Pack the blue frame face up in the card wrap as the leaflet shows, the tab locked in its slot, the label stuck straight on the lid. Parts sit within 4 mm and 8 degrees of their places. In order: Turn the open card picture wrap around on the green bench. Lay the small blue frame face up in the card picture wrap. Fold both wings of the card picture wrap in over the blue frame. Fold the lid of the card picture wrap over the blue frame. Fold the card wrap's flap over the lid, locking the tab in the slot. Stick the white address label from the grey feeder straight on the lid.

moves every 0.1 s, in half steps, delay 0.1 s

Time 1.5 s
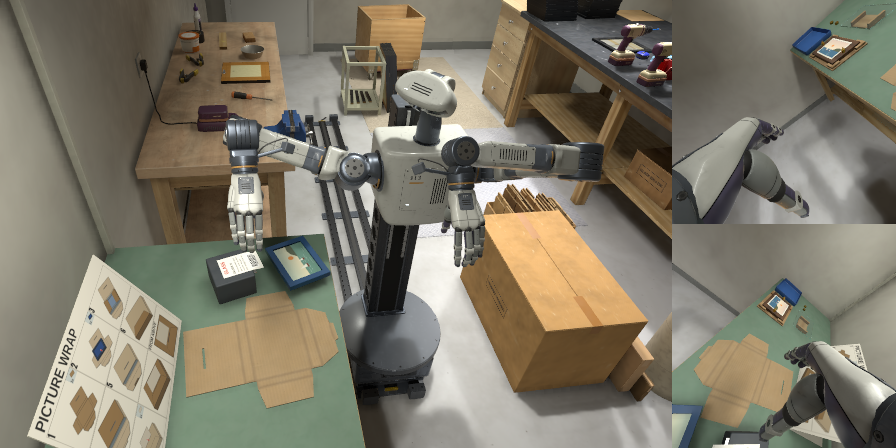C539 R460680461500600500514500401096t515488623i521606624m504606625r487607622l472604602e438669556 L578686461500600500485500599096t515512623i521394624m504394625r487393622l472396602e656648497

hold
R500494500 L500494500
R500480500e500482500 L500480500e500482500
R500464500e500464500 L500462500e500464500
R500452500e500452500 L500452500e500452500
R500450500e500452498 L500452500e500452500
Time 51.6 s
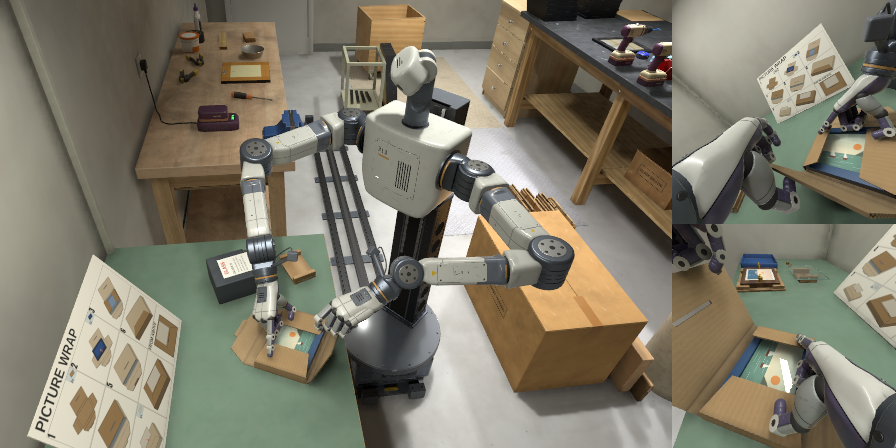C539 R479748443551585487466505406061t515517607i522643598m506544575r490540566l479539560e447688551 L506719421465592485581538544031t516485607i516421608m506457574r490460566l479461560e627680441

L448492510514466500500
L450496510516466501500t501499499
L450500510518466501500
L452506510520468501500
L454512511520468501500e436498498
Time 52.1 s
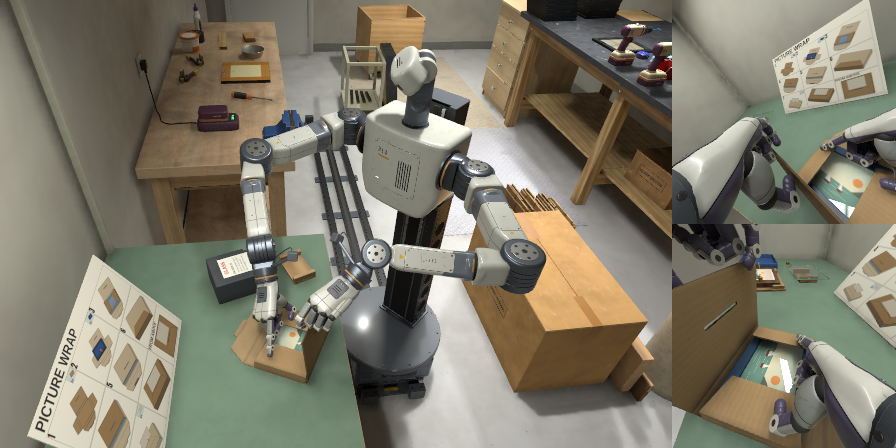C539 R479748443551585487466505406061t514517607i522643598m506544575r490540566l479539560e447688551 L493718424468594488564531571030t516484607i516421608m506457574r490460566l479461560e610681438

L458520511522470504500t500501500
L460526510524470504500
L464538508526470504500t505501500i499501499
L468550507526472504500t509502500i498502499
L473566504526472504500
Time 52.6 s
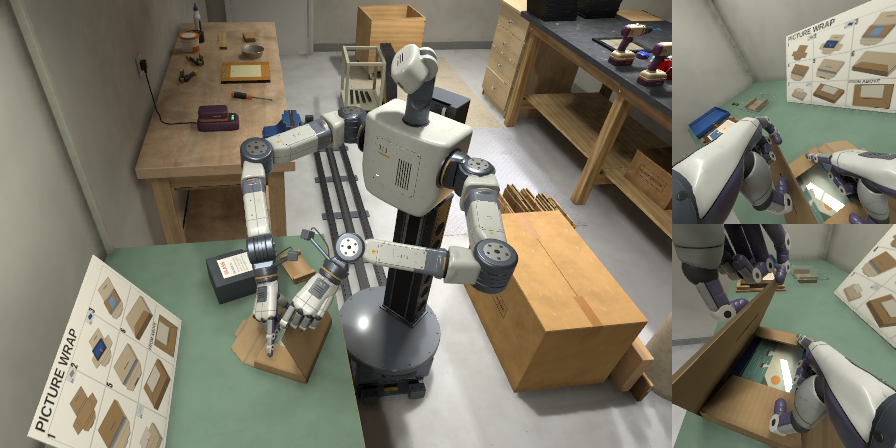C539 R479748443551585486466505406061t514518607i522643597m506544575r490540566l479539560e448687551 L483721428466594499544517588029t506482606i520420608m506457574r490460566l479461560e595682439

L479578503526472504500i495504499
L492570497520478501500t515504502
Lt516504501i495504499
Lt514504501i495503499
Ri497498502 L505506497t512504500
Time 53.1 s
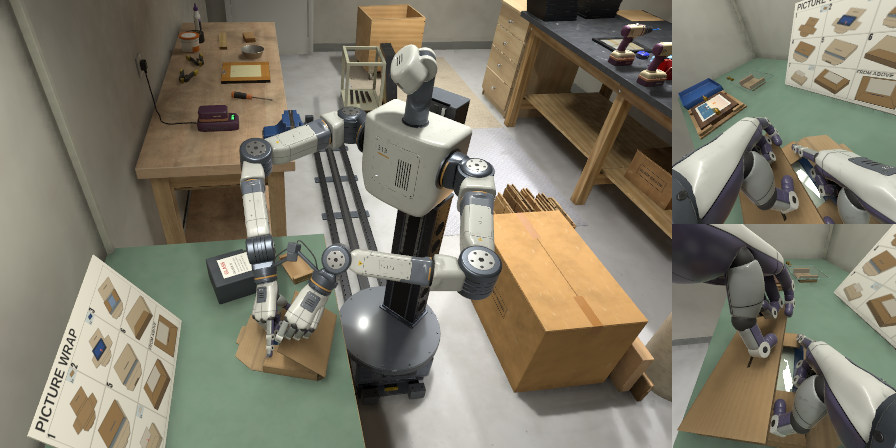C539 R479749443551585487466506406062t515517607i522643598m506544575r490540566l479539560e448687551 L479731429463593509534504594029t516484607i518422608m506457574r490460566l479461560e588689440

Ri497497503 Li496502498
Li496501498
R489508502t501499500i493470522 L501506496498492500500t505503500i496501497
R466506507502496500500i493453526 L502506498498488500500e492496501
R443506513502492502500i494457521 L502508500498488500500
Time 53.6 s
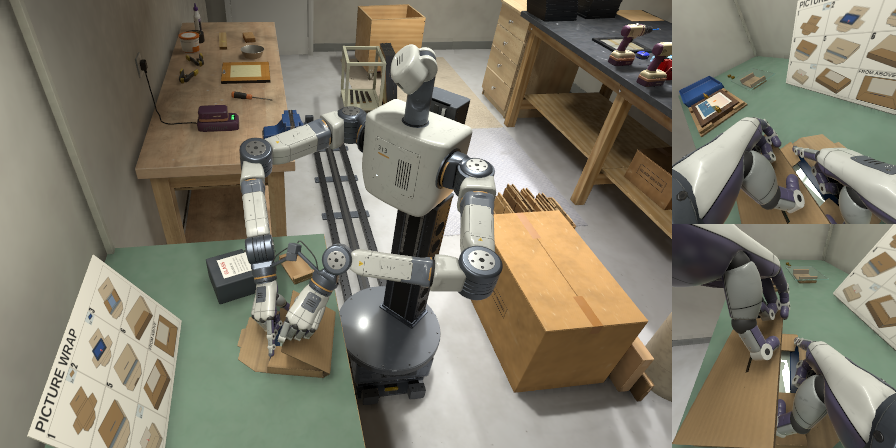C539 R477748443551585486466505406056t516516607i519629611m506544575r490540566l479539560e447687551 L479732430463593509532503595030t521485607i516424608m506457574r490460566l479461560e588689440

R433508515503488505500 L500512502500490498500i496499498
R435510514505484507500 L502520500505494497500t502502500
R447494501500476510500i499491495 L508524499507500495500i496499498
R460488498497472516500i499487487 L520528501508506491500t500502500i496499499
R470486495495470517500i500487485 L530528501508512487500t499501500i496499500
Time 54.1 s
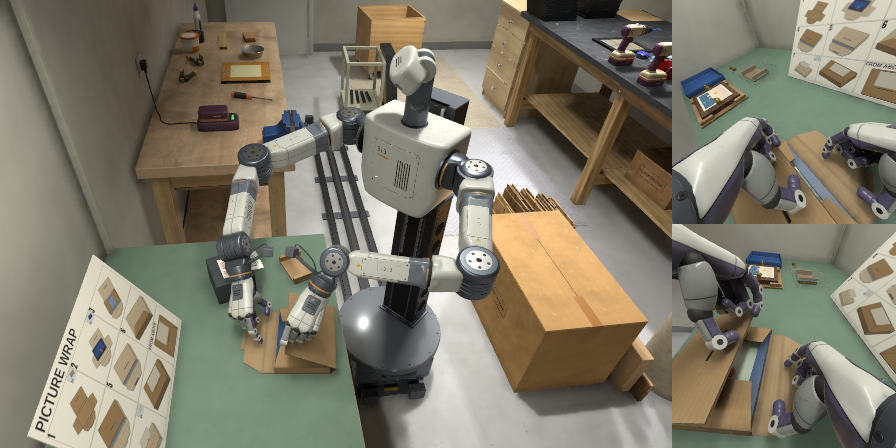C539 R462748445547588494481504402036t516516607i515588623m506544575r490540566l479539560e447693554 L480735430466593512529498596032t523486607i516423606m506457574r490460566l479461560e588689440

R477486494493470517500t501508499i501490502m500500498r500500499l500500499 L537528498508518485500t494499499
R483490495493470517500t500499500i500504504m500499500r500501500l501500500 L537528494507522485500t494498500
R486494498491472517500t500500501i500500496r500500501 L536526492503526484500i496500501
R492496499491472517500t500505499i501491491m500500499r500500499l500500499e508496491 L532522489500530486500t498499500
R496498499492474515500t501515497i503481491m500500497r500500497l500500497 L528520488498532488500
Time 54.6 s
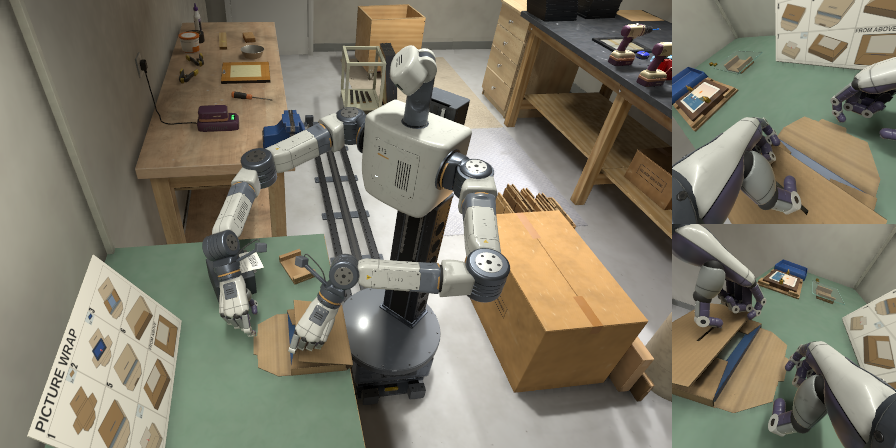C539 R456745445534594498507496400029t516517607i515579614m506543574r490540566l479539560e450694550 L489741430481596521545490589031t517485608i516421607m506457574r490460566l479461560e593689439

R496498499492476513500t500497500i500502496m500501500r499500500l500499500 L524518488496534489500i496501501
R498500502492480509500i499508497m500500502r500500501l500500501 L522516489496536489500e512494498
R498500502492482509500m500500502r500500502 L520514489493536491500e512492498
R498500502492482509500 L518510489493534491500i497502500
R498500500495482507500i500501500 L518512489493534491500i497502499
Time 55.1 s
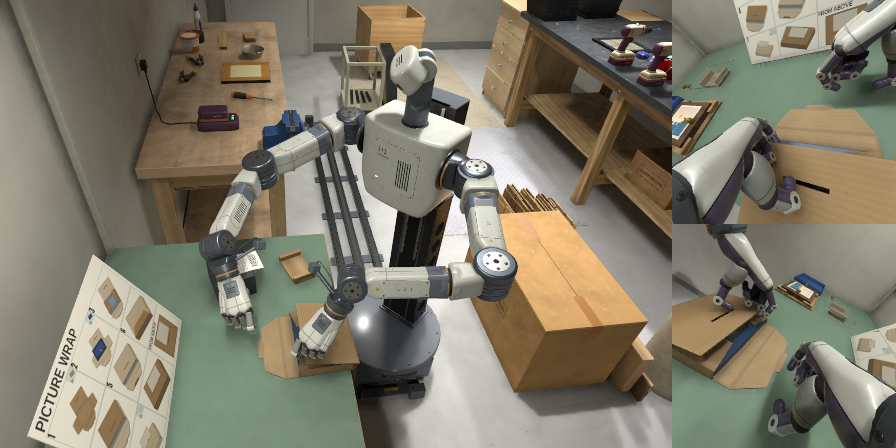C539 R455745445525597497526491404030t516516607i516578607m506543574r490540566l478539559e451695548 L495744427496598520569489572031t516485607i515420609m506457574r490460566l479461560e597688439

R500500500495484505500 L518512489493534493500
R502500500493484505500 L518512487491534492500i498503498m500499500
R500502502493486505500 L516510488491532494500m500499501
R500502502495488505500 L514510490490528496500
R500504500497492504500 L514512490490522498500i498504498
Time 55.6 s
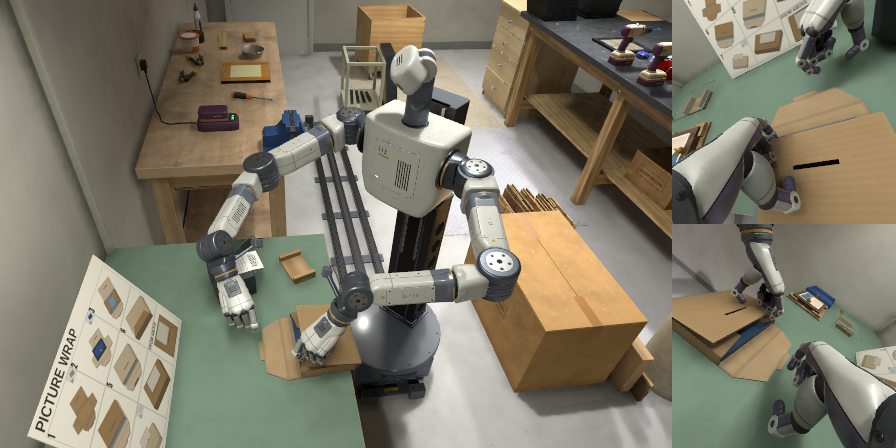C539 R455745445520598495540487409031t516516607i516578607m506543574r490540566l478539559e452696547 L499746424506599511586489550031t516485607i515420608m506457574r490460566l479461560e599688439

R502504498497492504500 L514514488488520500500t499500500
R502504498498494502500 L512516490489518502500i498505498
L510516489t496501500i498506498
Lt495501500
Lt494501500i499507497
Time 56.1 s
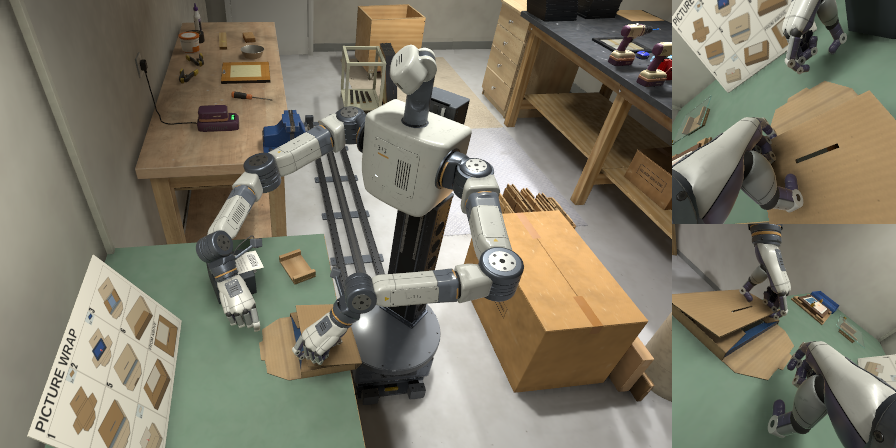C539 R455746446519598494545486412031t516516607i516578607m506543574r490540566l478539559e452697546 L500746423508600504592492539032t520484607i515419608m506456575r490460566l479461560e601689438

Lt493501500i499508497
Lm501500500
Lt494501500i499508497
Li499509497
hold
hold
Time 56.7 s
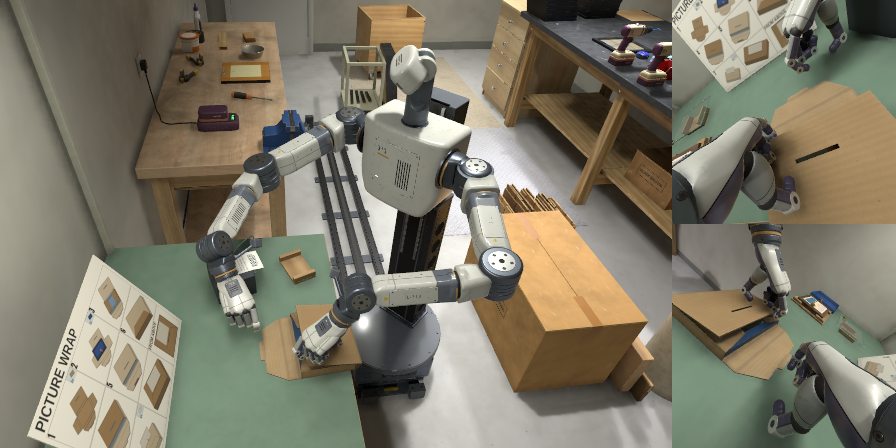C539 R455746446519598494545486412031t516516607i516578607m506543574r490540566l478539559e452697546 L500746423508600504592491539032t515485607i516420607m507456574r490460566l479461560e600689438

Lt496500500i499509497
L509516493
R501502494 Lm499500500
Lt497500500
R503502494 Li500509497
Lt498499500i500510497
hold
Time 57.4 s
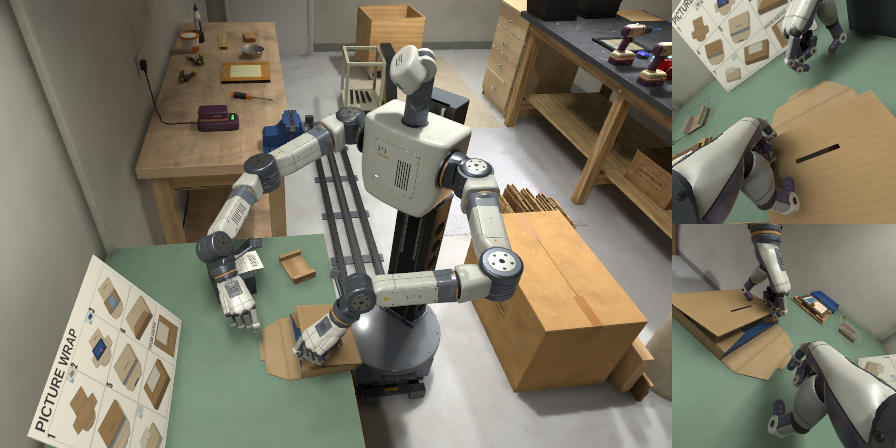C539 R455746445519598494545486412031t516516607i516578607m506543574r490540566l478539559e453697546 L500746423508600503592491539032t515485607i516421607m506457574r490460566l479461560e600689438

R503500496
R527486496500500502500
R558468495499500504500
R582462495501500506500e484468514
R588470494501500506500e489464504 Lt498499500i500510497
R590484494501500506500 Le510502500
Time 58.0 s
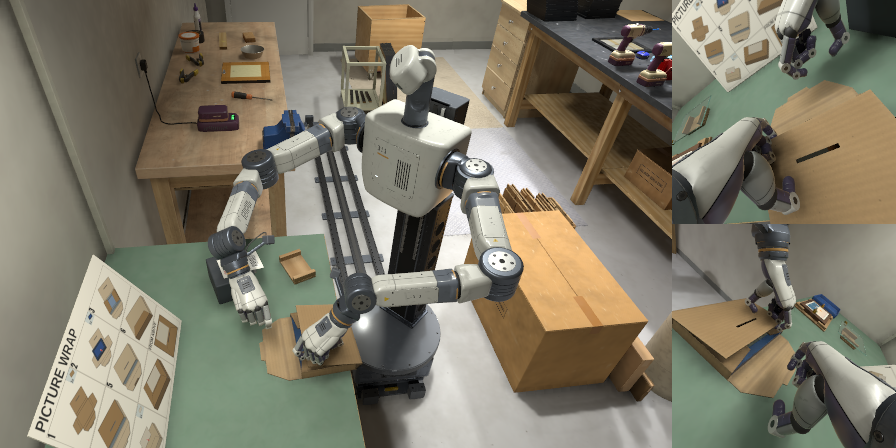C539 R465741445516598494545487412031t516516607i516578607m506543574r490540566l478539559e450693548 L500746423508600503592491539031t515485607i516421607m506456574r490460566l479461560e600689438

R590496496
R590504496499500504500
R585512498499500504500
R563516498499500504500
R533518497
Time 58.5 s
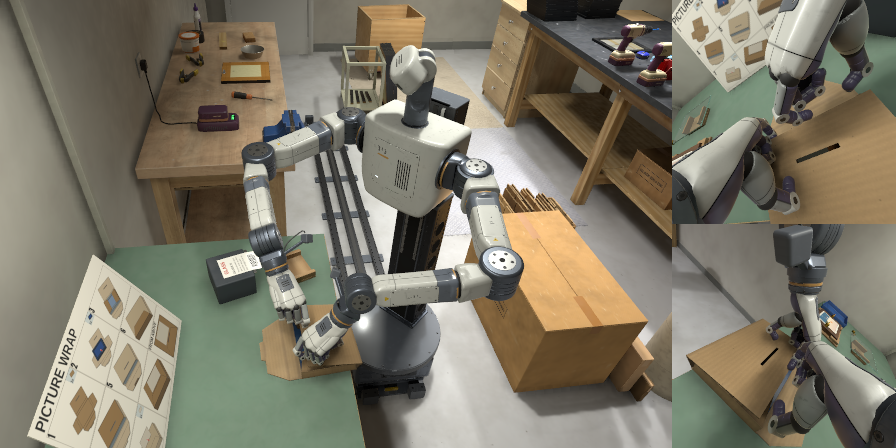C539 R487739444512599494545489412031t516516607i516578607m506543574r490540566l478539559e451688547 L500746423508600503592491539031t516485607i516421607m506457574r490460566l479461560e600688438

R511520498
R504522499 Li500511497
R504516499 L503514494500500498500t498498500
L499508494504500490500
L495504493506500487500m500499501
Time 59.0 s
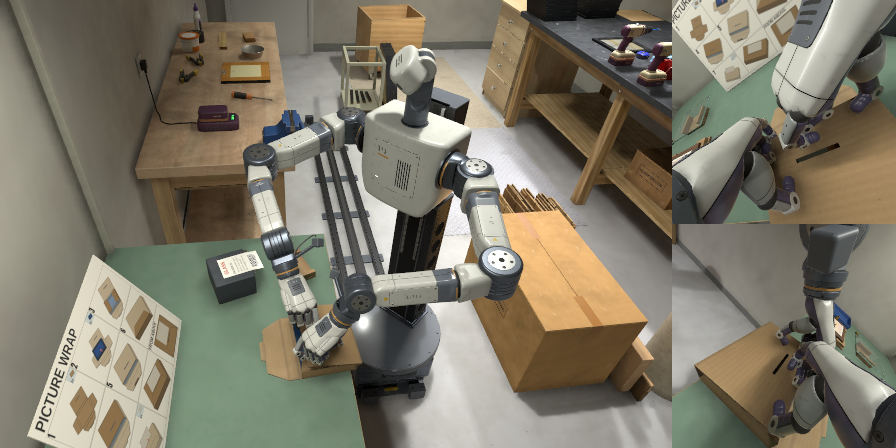C539 R492742445511599493545489411030t515516607i516578607m506543574r490540566l478539559e451689546 L500746423510599504592490539031t515485607i516421608m506457574r490460566l479461560e600688438

L491500494508500485500t501500500i500508497
R500510498 L485498493508500487500t502501500
L477496492506500491500i499505497m500498503
Rt502499500 L473496494503500494500m500497504
L472494495503500496500i499504497m500497503
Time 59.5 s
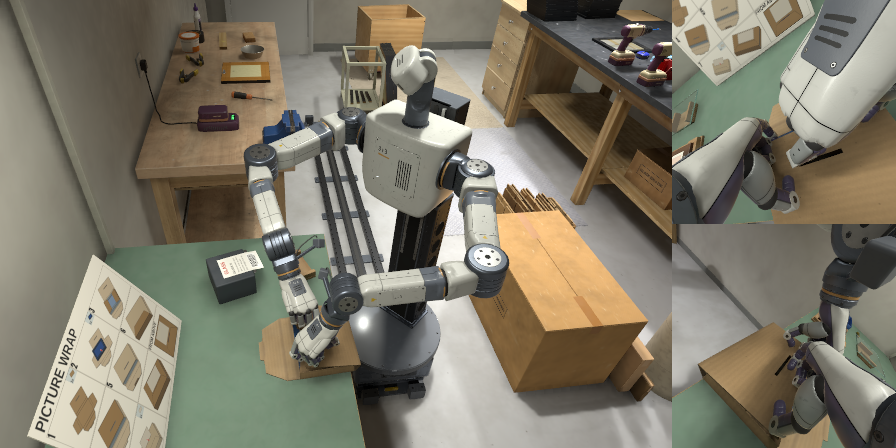C539 R492743444510599494545490412030t515516607i516578607m506543574r490540566l478539559e452689546 L498745422521597509590477538027t515484607i516425608m506458572r490460566l479461560e591686439

L480494497i499503497m500497503
L488494498i499503497m500497504
Li499503497m500497504
Rt502498500
Li499504497
